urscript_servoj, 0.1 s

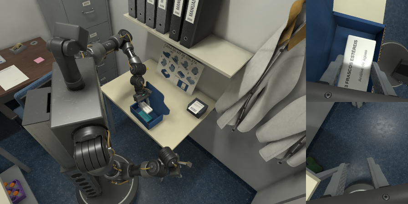R joints 4 -8 18 126 -38 -106 35, 455 -298 136, 39 -14 -91, -34 -94 0, 40. L joints 79 49 -115 126 -40 -26 -93, 400 200 125, 17 -37 -91, -91 -42 0, 53. Torso joints 853. Base. Camera 160 -554 1138, 23 59 -77, 95 -31 5
servoj([0.0700, -0.1431, 0.3079, 2.2010, -0.6566, -1.8421, 0.6145]) # right
rq_move(161) # right
servoj([1.3834, 0.8497, -2.0025, 2.2043, -0.6948, -0.4539, -1.6223]) # left
rq_move(133) # left
set_torso([0.853])
set_base([0.000, 0.000, 0.0000])

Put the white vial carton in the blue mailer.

servoj([1.3131, 0.8409, -2.0034, 2.1452, -0.6388, -0.4634, -1.7070]) # left
rq_move(156) # left
